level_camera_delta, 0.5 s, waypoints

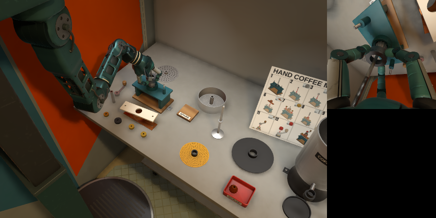R -85 869 951, 19 95 24, -98 15 14, 42, tips 0 -35 152, 15 9 151, -30 17 152. Base. Camera 1774, -2 75 66, 100 2 0

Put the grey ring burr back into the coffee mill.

R500527503500500500486t500509497i492496496m511493496 B500500500
